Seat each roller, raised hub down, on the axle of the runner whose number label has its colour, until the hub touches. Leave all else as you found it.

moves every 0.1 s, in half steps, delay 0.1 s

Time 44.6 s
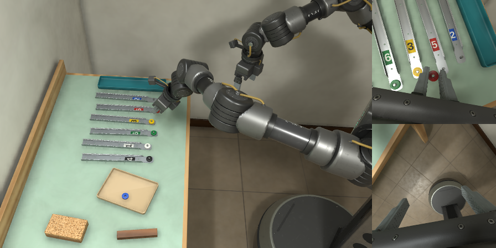C549 R562722492500600500559500581110e626635507 L484754493457587525551500586021e539676422

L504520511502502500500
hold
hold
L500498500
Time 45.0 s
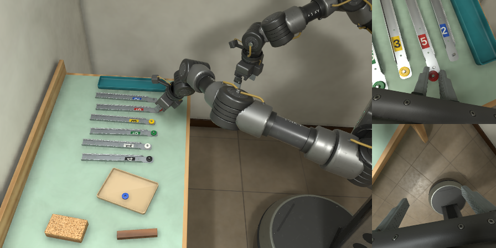C549 R562722492500600500559500581110e626635507 L484756494457587526552500585021e539678423

hold
L500500500498500500500
L496500501496500497500
L493500503497500495500
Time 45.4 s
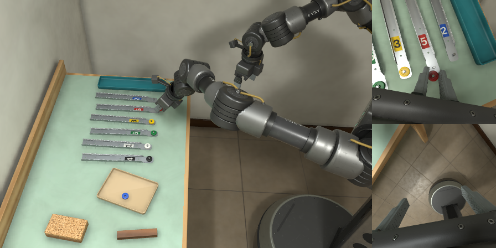C549 R562722492500600500559500581110e626635507 L484756494458587526552500585021e539678424

L491500505495500493500
L493500505495500491500
L493500505495500491500
L493502505495500493500
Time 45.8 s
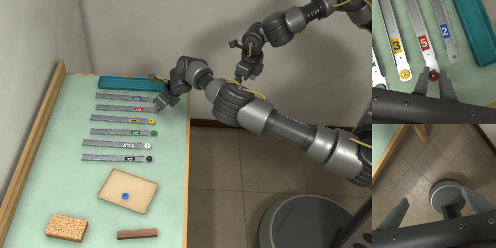C549 R562722492500600500559500581110e626635507 L482756495462590523552500585021e542679430

L491502505495500493500
L491502505495500493500
L493502505495498493500
L495504505
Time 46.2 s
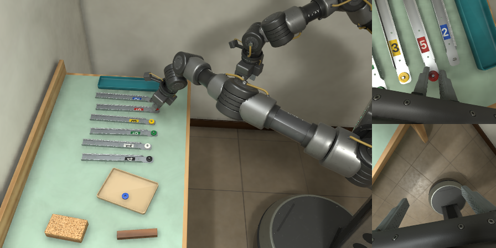C549 R562722492500600500559500581110e626635507 L481757496467592520552500585021e547682439

L497506504
L498510500
L498512500
L500512500
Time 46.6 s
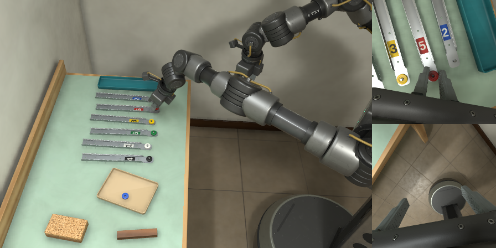C549 R562722492500600500559500581110e626635507 L480758497468593519552500586021e548685442

L502512500
L502510500
hold
L500502500
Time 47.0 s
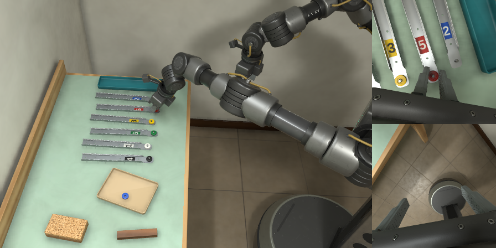C549 R562722492500600500559500581110e626635507 L480760497468593519552500586021e548686442

hold
hold
L500502500500500498512
hold
hold
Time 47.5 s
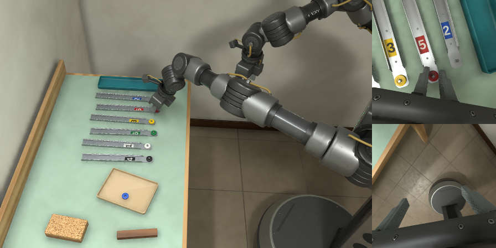C549 R562722492500600500559500581110e626635507 L480761497469593519551500586032e549686443

hold
L500496500
L500480500
L499460494500500502500
L495450467501496504500
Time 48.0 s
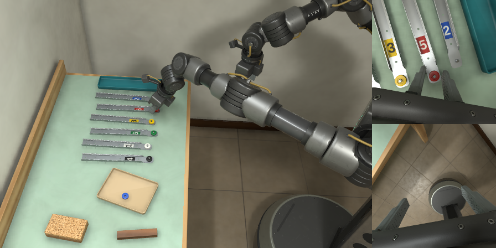C549 R562722492500600500559500581110e626635507 L480758497469593519552500586033e548684442

L488450435503492507500
L482468408505488509500
L480486396507486509500
L481498390506486511500
